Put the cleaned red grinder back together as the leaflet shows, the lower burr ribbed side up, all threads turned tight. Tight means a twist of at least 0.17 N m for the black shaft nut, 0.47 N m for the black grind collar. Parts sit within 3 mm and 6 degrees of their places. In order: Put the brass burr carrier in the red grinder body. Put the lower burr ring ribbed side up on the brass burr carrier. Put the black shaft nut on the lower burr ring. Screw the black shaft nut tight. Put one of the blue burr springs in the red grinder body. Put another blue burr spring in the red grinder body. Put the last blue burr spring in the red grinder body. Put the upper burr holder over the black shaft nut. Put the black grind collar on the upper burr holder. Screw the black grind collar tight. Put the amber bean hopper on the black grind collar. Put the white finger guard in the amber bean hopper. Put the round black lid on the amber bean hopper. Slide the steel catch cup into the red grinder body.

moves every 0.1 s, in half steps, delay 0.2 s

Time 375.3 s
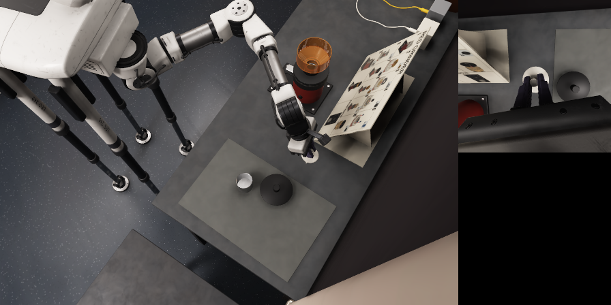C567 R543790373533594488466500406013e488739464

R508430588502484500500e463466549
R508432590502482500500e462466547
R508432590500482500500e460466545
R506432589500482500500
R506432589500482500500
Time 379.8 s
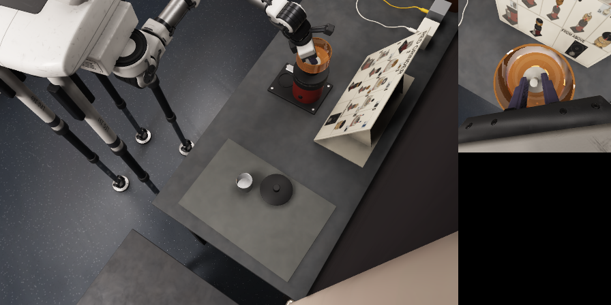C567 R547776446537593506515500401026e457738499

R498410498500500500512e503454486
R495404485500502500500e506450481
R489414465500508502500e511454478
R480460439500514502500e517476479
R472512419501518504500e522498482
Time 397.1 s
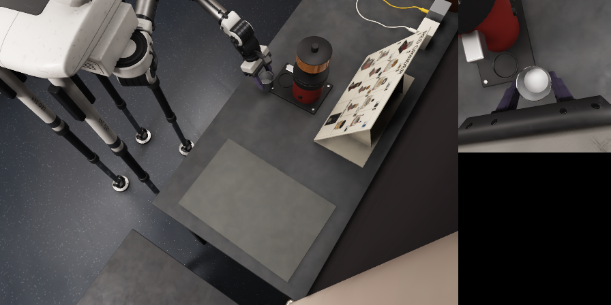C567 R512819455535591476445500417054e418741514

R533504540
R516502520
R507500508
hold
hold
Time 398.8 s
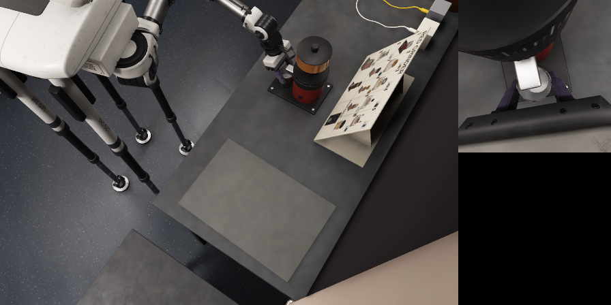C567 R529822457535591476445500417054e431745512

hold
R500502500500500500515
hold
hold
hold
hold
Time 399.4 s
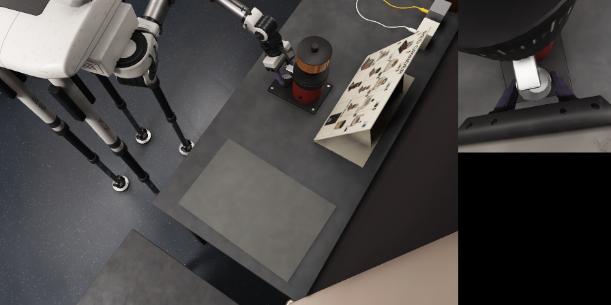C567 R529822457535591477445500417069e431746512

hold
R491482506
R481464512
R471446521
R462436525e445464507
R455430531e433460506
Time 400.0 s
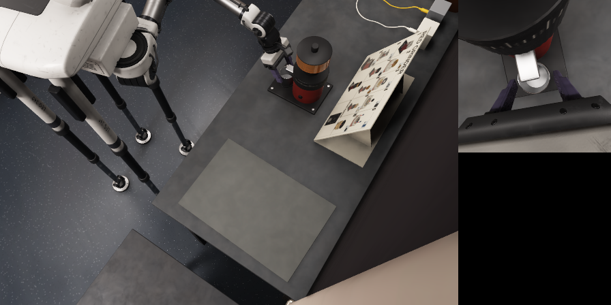C567 R525816459536591477445500417069e426743513

R455430531e436464503
R462444525
R474462517
R486482509
hold
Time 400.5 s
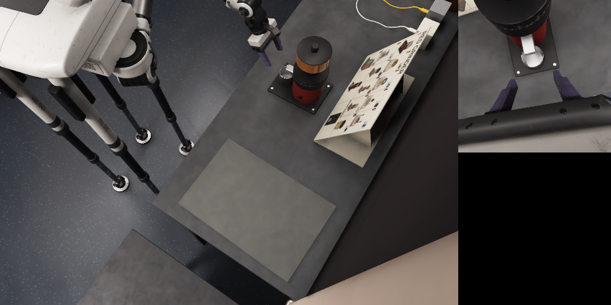C567 R515800466535591477445500417069e412735513

hold
hold
hold
hold
hold
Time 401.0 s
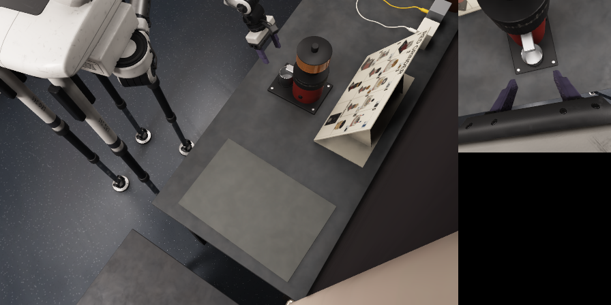C567 R514800466535591477445500417069e411735513

hold
hold
hold
hold
hold
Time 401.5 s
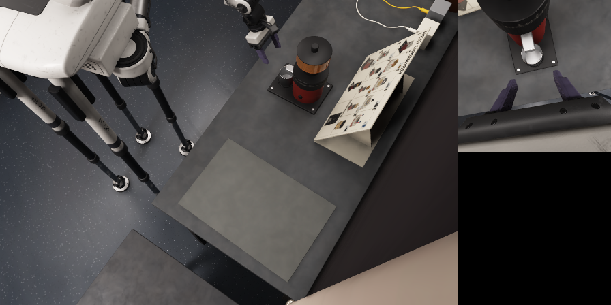C567 R514800467535591477445500417069e411735513

done
